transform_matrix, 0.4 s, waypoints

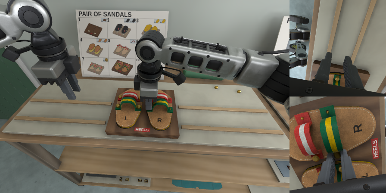R 426 6 72, 0 0 -100, -100 2 0, 13. L 400 234 147, 0 0 -100, 100 0 0, 24. Base. Head 3 46. Camera 121 4 427, 69 4 -72, 5 -100 0
right matrix: -0.017 -1.000 -0.005 0.426 -1.000 0.017 0.001 0.006 0.000 0.005 -1.000 0.072; gripper: 0.013
left matrix: 0.002 1.000 0.000 0.400 1.000 -0.002 -0.002 0.234 -0.002 0.000 -1.000 0.147; gripper: 0.024
base: 0.000 0.000 0.000
head: 0.053 0.802

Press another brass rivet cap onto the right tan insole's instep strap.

right matrix: -0.016 -1.000 -0.003 0.425 -1.000 0.016 0.002 0.007 -0.002 0.003 -1.000 0.063; gripper: 0.000
left matrix: 0.001 1.000 0.000 0.400 1.000 -0.001 -0.002 0.234 -0.002 0.000 -1.000 0.147
head: 0.051 0.801
